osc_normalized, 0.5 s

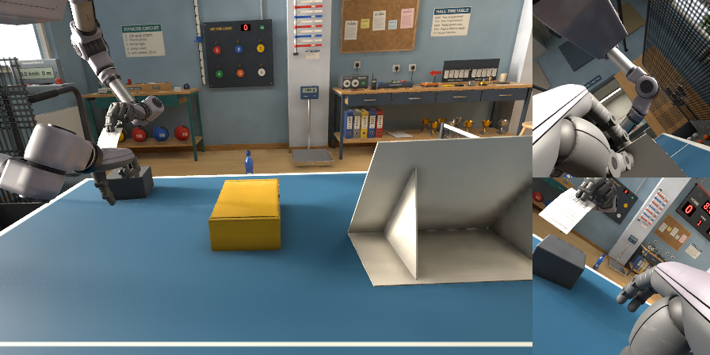R 257 -11 132, -6 37 -93, -6 93 37, 80, tips 15 -1 124, 25 94 126, 5 94 125, -11 40 66, -27 38 59. L 36 231 211, 5 -78 -62, -4 62 -79, 0, tips 15 -43 123, 21 -53 125, 5 -54 124, -12 -43 56, -28 -40 51. Base. Camera 800 -589 401, -28 90 -35, 96 28 -4

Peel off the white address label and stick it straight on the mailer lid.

[0.000, 0.000, 0.000, 0.000, 0.000, 0.000, -0.66, 0.000, 0.000, 0.000, 0.000, 0.000, 0.000, 0.000, 0.000, 0.000, 0.000, 0.000, 0.000, 0.000, 0.000, 0.000, -0.002, 0.003, 0.004, -0.001, 0.002, -0.013, 1.00, 0.000, 0.000, 0.000, 0.000, 0.000, 0.000, 0.000, 0.000, 0.000, 0.000, 0.000, 0.000, 0.000, 0.000, 0.000, 0.148, 0.107, -0.120]
